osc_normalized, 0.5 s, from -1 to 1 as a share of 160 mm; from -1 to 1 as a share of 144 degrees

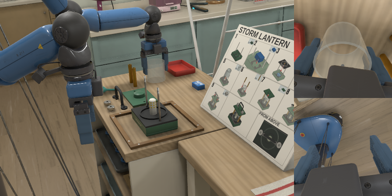R 312 -334 160, 1 0 -100, 0 -100 0, 94. L 542 336 47, 0 0 -100, -97 -25 0, 80. Base. Camera 404 -1068 539, 6 91 -40, 99 -10 -8

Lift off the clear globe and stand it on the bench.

[0.000, 0.000, 0.000, 0.000, 0.000, 0.000, -1.00, 0.000, 0.000, -0.004, 0.000, 0.000, 0.000, -0.99, 0.000, 0.000, 0.000]
